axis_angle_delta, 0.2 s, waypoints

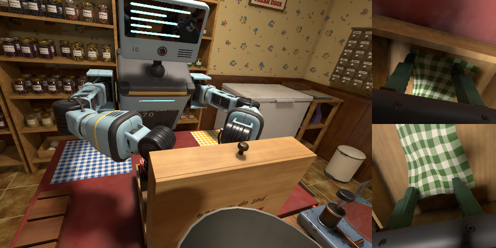R 630 -83 21, 0 3 -100, 100 0 0, 53. L 627 122 21, 0 -4 -100, 100 2 0, 55. Base. Camera 978 -168 468, -83 34 -45, 32 94 11

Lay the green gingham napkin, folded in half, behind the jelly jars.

right position: 0.2 -0.3 -0.8; rotation: -0.77 0.33 0.55 0.6; gripper: 5.3
left position: 0.1 0.3 -0.8; rotation: 0.86 0.43 -0.29 0.8; gripper: 5.5
base: 0.0 0.0 0.0
